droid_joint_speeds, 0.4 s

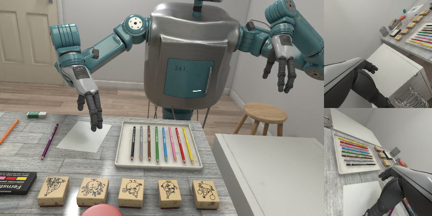R joints 57 47 -5 103 66 -93 -12, 595 -343 59, 2 1 -100, 84 55 2, 96, tips 15 -16 121, 21 109 123, 4 110 124. L joints 96 45 -43 132 67 -115 67, 510 200 166, 0 0 -100, -100 0 0, 96, tips 15 12 123, 21 -106 124, 4 -106 125. Torso joints 91. Camera 1203 -201 380, -90 9 -42, 5 99 9

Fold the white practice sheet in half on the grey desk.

[0.22, -0.02, -0.09, -0.36, 0.38, -0.15, -0.73, 0.00, 0.000, 0.000, 0.000, 0.000, 0.000, 0.000, 0.000, 0.000, 0.000, 0.00, 0.00, 0.00, 0.00, 0.00, 0.00, 0.00, 0.00, 0.000, 0.000, 0.000, 0.000, 0.000, 0.000, 0.000, 0.000, 0.000, 0.000]
